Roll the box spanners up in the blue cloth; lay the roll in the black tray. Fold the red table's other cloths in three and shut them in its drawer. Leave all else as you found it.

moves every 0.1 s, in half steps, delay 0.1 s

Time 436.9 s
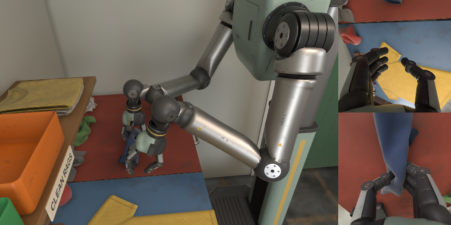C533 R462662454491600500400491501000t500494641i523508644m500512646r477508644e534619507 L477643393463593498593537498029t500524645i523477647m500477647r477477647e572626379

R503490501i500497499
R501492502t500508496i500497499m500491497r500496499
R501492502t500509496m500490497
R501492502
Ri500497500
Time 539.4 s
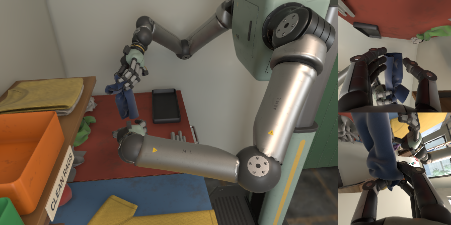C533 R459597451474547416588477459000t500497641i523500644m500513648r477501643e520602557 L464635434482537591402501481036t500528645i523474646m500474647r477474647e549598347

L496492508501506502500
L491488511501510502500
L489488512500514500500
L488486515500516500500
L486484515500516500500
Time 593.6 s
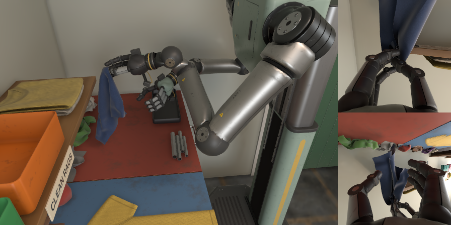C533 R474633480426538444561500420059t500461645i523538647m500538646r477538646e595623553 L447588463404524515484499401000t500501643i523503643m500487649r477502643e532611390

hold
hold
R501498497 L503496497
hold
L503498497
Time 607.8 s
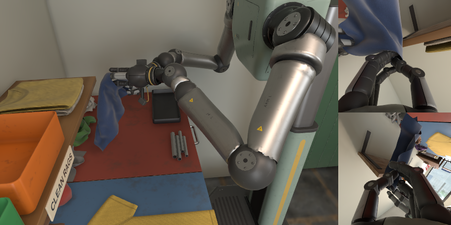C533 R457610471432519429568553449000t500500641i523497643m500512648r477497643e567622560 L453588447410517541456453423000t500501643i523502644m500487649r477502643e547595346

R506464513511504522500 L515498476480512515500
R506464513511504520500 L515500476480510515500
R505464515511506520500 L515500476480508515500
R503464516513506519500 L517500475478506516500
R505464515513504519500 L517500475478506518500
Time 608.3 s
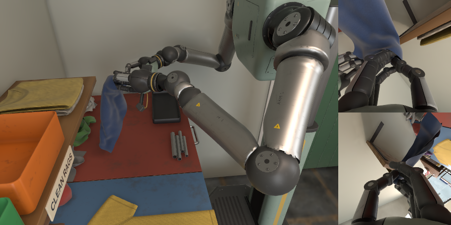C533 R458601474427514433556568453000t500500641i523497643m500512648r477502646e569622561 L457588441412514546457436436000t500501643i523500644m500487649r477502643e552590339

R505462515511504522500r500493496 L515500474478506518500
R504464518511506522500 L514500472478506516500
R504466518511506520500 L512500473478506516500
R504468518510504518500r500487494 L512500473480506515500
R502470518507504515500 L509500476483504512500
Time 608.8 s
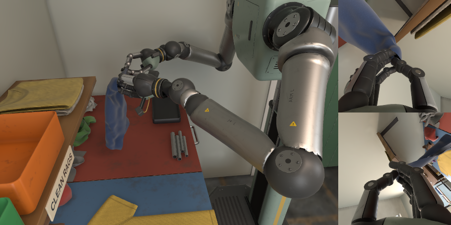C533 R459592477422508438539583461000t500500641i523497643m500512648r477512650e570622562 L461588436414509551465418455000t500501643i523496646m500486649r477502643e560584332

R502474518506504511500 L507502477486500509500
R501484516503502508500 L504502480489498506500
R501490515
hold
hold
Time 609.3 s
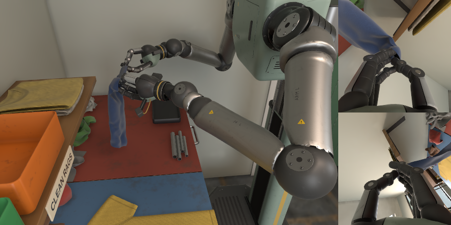C533 R459589478421506439534587464000t500500641i523497643m500512648r477515651e570622562 L463588435415508553468414460000t500501642i523496646m500486649r477502643e562582330

hold
hold
hold
hold
hold
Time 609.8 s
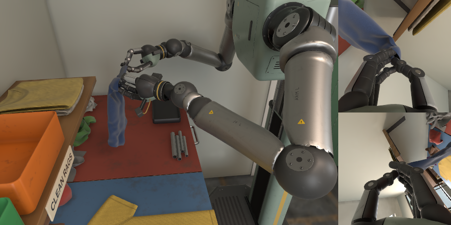C533 R459589478421506439534587464000t500500641i523497643m500512648r477515651e570622562 L463588435415507553468414460000t500501642i523496646m500486649r477502643e562582330

hold
hold
hold
R500494513 L496504489
R501494508 L497504491
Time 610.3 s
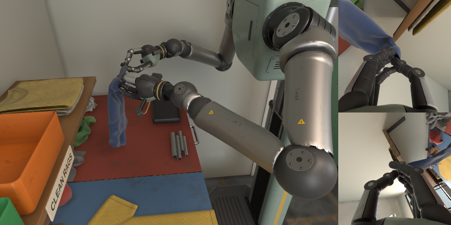C533 R459589478421506439534587464000t500500641i523497643m500512648r477515651e570622562 L463588435415507553468414460000t500501642i523496646m500486649r477502643e562582330

R500496506 L497504492
R501496504 L499502496
R503496501 L497502499
R502496499 L498502501
R501496497 L499502503
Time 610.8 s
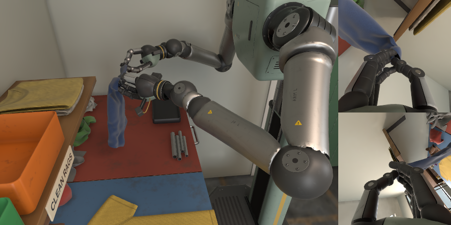C533 R459588476421505439534587464000t500500641i523497643m500512648r477512649e570622561 L462588436415508552468414460000t500501643i523498646m500486649r477502643e561583331

R501498497 L501500504
R503498497 L501500504
R503498497 L501500504
hold
hold
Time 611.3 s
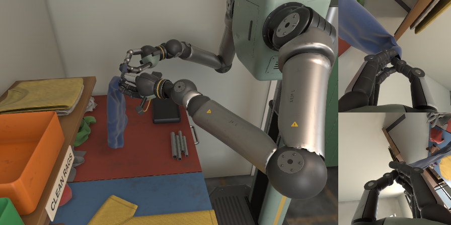C533 R459588475421505439534587464000t500500641i523497643m500511648r477507648e570623559 L462588438415508551468414460000t500501643i523499645m500486649r477502643e560585332

hold
hold
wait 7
L499502503
L499502509
L498502513
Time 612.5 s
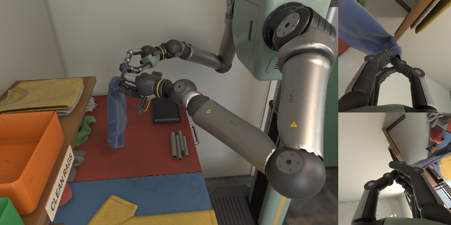C533 R459588475421505439534587464000t500500641i523497643m500511648r477507647e570623559 L462588438414508551468414461000t500501643i523500645m500486649r477502643e560585333

L499502515m500517494
L499502515t500494496i500500499m500514495r500498501
L499502511t500501500i500496501m500510497r500494503
L501502508t500510502i500489502m500504498r500488504
Rr500492496 Lt500508502i500493502m500507497r500492503
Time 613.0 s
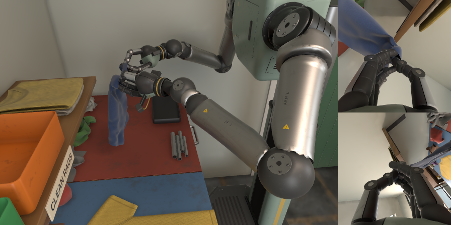C533 R459588475421505439534587463000t500500641i523497643m500511648r477504646e570623559 L461589442414508551468414461000t500503643i523499645m500487649r477499644e557589336

R503498501 L501500502t500511502i500490502m500503497r500492501
Lt500514502i500487502m500498498r500492501
L503498501t500514502i500486502
Lt500513501i500487501m500496499
Lt500507501i500493501m500497501
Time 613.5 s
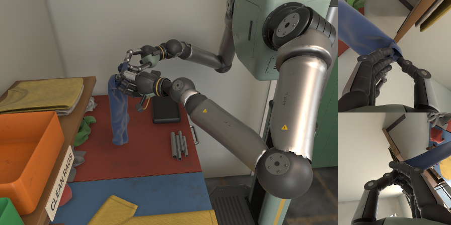C533 R458588475421505439534587463000t500500641i523497643m500512648r477500644e570623559 L461589442414509550468414461012t500517645i523484647m500488646r477487647e557589336

Rr500497499 Lt500501500i500499500m500496501r500497500
Lt500498500i500502500
Lt500499500i500501500m500496501r500495500
Ri500499499m500485494 L503500501t500501500m500496500
Li500499500m500497500
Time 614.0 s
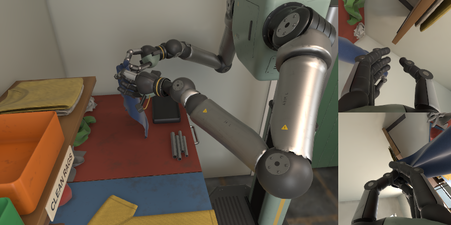C533 R459588475421505439534587463000t500500641i523497643m500512648r477497643e570623559 L461589442414509550468414461020t500520645i523481647m500483647r477483647e557589336

hold
L503498501
Lt500502500i500497500m500497500r500497500
hold
hold
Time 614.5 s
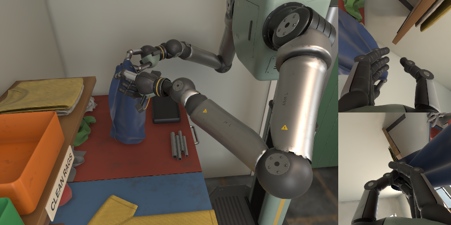C533 R459588475421505439534587463000t500500641i523496642m500512648r477497643e570623559 L461589442414509550468414461025t500522645i523479647m500479647r477479647e557589336

hold
hold
Lt500501500
Lt500503500i500498500m500498500r500498500
hold
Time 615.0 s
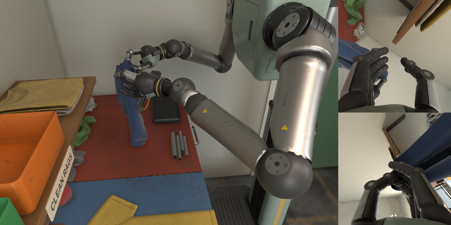C533 R459588475421505439534587463000t500500641i523496642m500512648r477497643e570623559 L461589442414509550468414461029t500524645i523477647m500478647r477478647e557589336

L503500501m500498500r500498500
hold
hold
L503498501
Lt500503500i500497500m500497500r500497500
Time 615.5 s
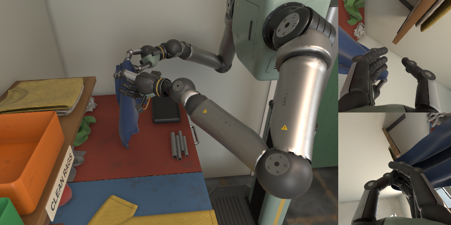C533 R459588475421505439534587463000t500500641i523496642m500512648r477497643e570623559 L461589442414509550468414461033t500526645i523476647m500476647r477476647e557590336

hold
hold
L503498501
hold
hold
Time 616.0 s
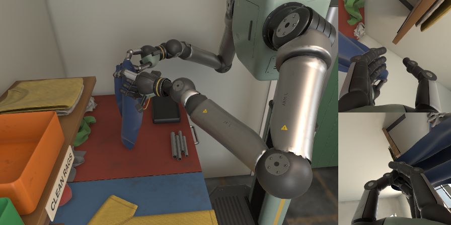C533 R459588475421505439534587463000t500500641i523496642m500512648r477497643e570623559 L461589442414509550468414461038t500529646i523473647m500473647r477473647e557590337

Lt500503500i500497500m500497500r500497500
hold
Lt500502499i500498499
hold
hold
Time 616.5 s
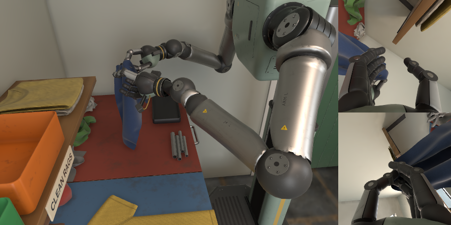C533 R459588475421505439534587463000t500500641i523496642m500512648r477497643e570623559 L461589442414509550468414461043t500531645i523471647m500470647r477470647e557590337

Lt500501500i500499500
Lt500503500i500497500m500498499r500498499
L503500501
Lm500498500r500498500
hold
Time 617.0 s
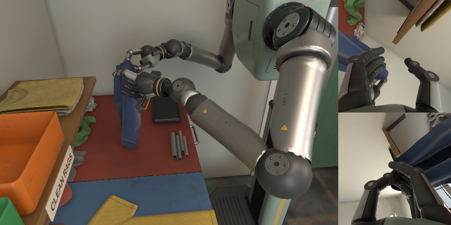C533 R459588475421505439534587463000t500500641i523496642m500512648r477497643e570623559 L461590442414509550468414461046t500533645i523469646m500469646r477469646e557590337

L503498501t500502500i500499500m500498500r500498500
Li500499500m500499500r500499500
hold
hold
hold
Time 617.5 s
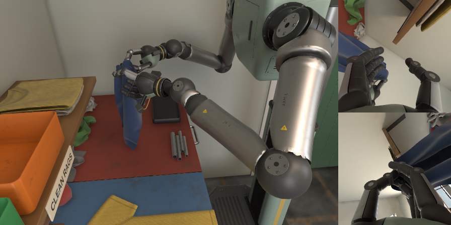C533 R459588475421505439534587463000t500500641i523496642m500512648r477497643e570623559 L461590442414509550468414461050t500534645i523468646m500467646r477467647e557590337

hold
hold
L503498503
hold
hold
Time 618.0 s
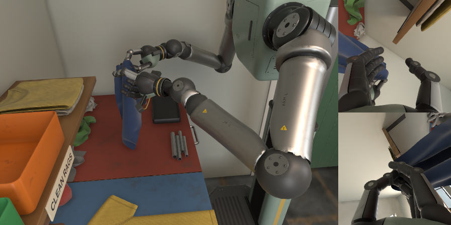C533 R459588475421505439534587463000t500500641i523496642m500512648r477497643e570623559 L462589443414509551468414461050t500535645i523467646m500467646r477467647e557590337

L503500501
hold
hold
hold
hold
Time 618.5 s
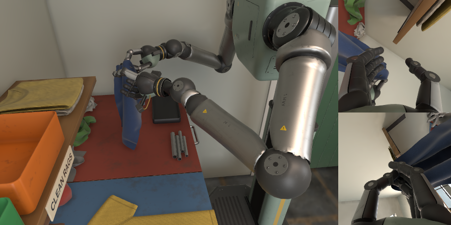C533 R459588475421505439534587463000t500500641i523496642m500512648r477497643e570623559 L462590443414509550468414461050t500535645i523467646m500467646r477467647e557590337

hold
hold
hold
hold
hold
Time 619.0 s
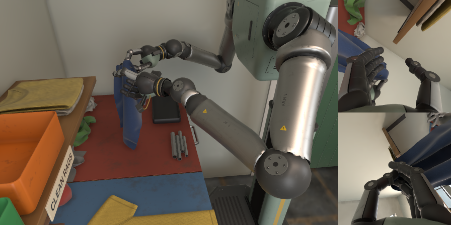C533 R459588475421505439534587463000t500500641i523496642m500512648r477497643e570623559 L462590443414509550468414461050t500535645i523467646m500467646r477467647e557590337

hold
hold
hold
hold
hold
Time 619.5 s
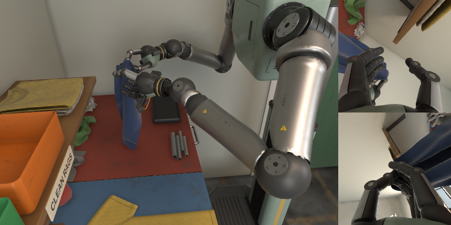C533 R459588475421505439534587463000t500500641i523496642m500512648r477497643e570623559 L462590443414509550468414461050t500535645i523467646m500467646r477467647e557590337

hold
hold
hold
L506506498503498497500
L513514496506498494500t500499500i500501500m500501500r500501500
L520522496511498490500t500497500i500502500r500502500e511498494
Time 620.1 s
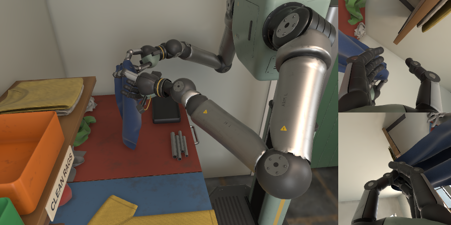C533 R459588475421505439534587463000t500500641i523496642m500512648r477497643e570623559 L463591442414510550466416458050t500535645i523468646m500467646r477467647e558591337

L522526495516498486500t500499500i500501500r500501500
L523530494518496484500t500497500i500501500m500501500r500502500
L525534494517496482500t500493499i500504500m500504500r500504500
L525534494519496481500t500499500i500501500m500500501r500501500
L527534491520496483500t500495500i500503500m500503500r500503500
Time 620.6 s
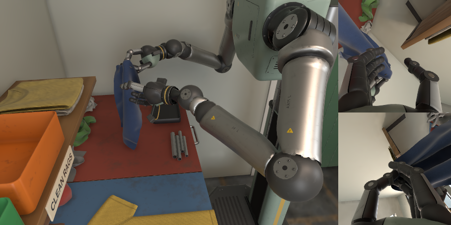C533 R459588475421505439534587463000t500500641i523496642m500512648r477497643e570623559 L468599441414514549457428446043t500530644i523470647m500469646r477470647e562591335

L527536491520496483500t500501501i500501500m500501500r500501500
L525534494519496481500t500500501m500502500
L526536496519498481500t500501500i500501500m500502500r500501500
L527538498517498482500t500499500i500502500r500502500
L526540502517496482500t500497499i500501500r500501500
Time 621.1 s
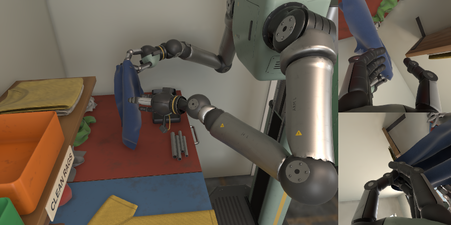C533 R459588475421505439534587463000t500500641i523496642m500512648r477497643e570623559 L474609439416520550448448433041t500530645i523472646m500471647r477472647e568591334

L525542506517494482500t500493498i500503499m500503499r500503499
L525544511517494482500t500499500i500501500m500501500r500501500
L523544513517494482500t500496500i500503500m500503500r500503500
L523546513519494481500t500501501i500500501m500501501r500500501
L523546513519494481500t500498500m500501500r500501500
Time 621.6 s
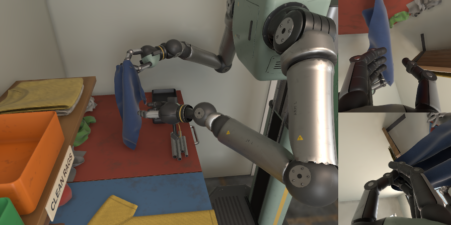C533 R459588475421505439534587463000t500500641i523496642m500512648r477497643e570623559 L481621441417527549444469423035t500526644i523474646m500474647r477474646e572595336

L523546513517494482500t500493498i500503499m500504499r500504499
L523544513517496482500t500501500i500501500m500501500r500501500
L521540514517496482500t500497500i500503500m500503500r500502500e503510508
L519538513515496482500t500502501i500500501m500501500e501510508
L516532510513496487500t500499500i500501500m500501500e503510508
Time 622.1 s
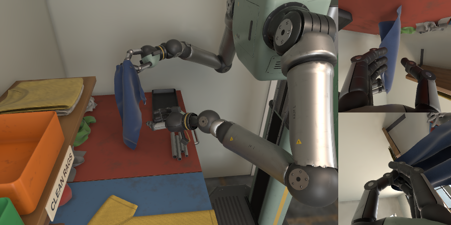C533 R459588475421505439534587463000t500500641i523496642m500512648r477497643e570623559 L486634444420532550445493417030t500524644i523476647m500476647r477476646e575599339

L513524506508496491500t500501501i500501500
L509512503
hold
L503498501
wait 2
L498494501503506501500
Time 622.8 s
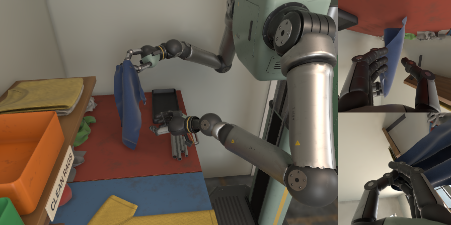C533 R459588475421505439534587463000t500500641i523496642m500512648r477497643e569623559 L488638445421535550446500416030t500525645i523477647m500477647r477477646e576601340

L496488501503510501500
L494484500501516502500
L494480502503522501500
L492478501503524501500
L492478501503526501500
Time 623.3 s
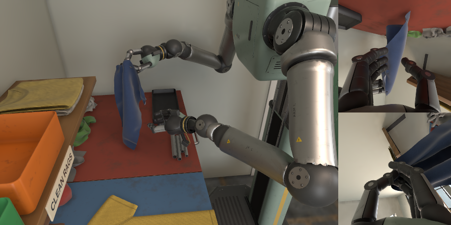C533 R459588475421505439534587463000t500500641i523496642m500512648r477497643e569623559 L487634446428532561435501424030t500524645i523477647m500477647r477477646e571594335

L492476501503528501500
L490476501503528503500
L491476503503526503500
L491476503503526501500
L490476501503528501500
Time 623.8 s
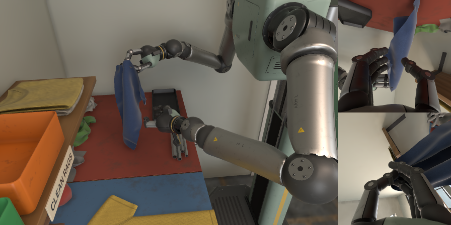C533 R459588475421505439534587463000t500500641i523496642m500512648r477497643e570623559 L484629447443529576420501440030t500524645i523477647m500477647r477477646e567587332

L490476501503526501500
L491476503503526503500
L491474505503526503500
L491478503503526501500
L492480503503524501500
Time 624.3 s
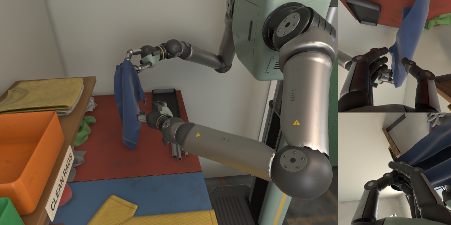C533 R459588475421505439534587463000t500500641i523496642m500512648r477497643e570623559 L482623448463526589408500461030t500524645i523477647m500477647r477477646e560583331

L495482504503520501500
L497486503503512501500
L499492503500506500500
L501496502500502500500
L503498501
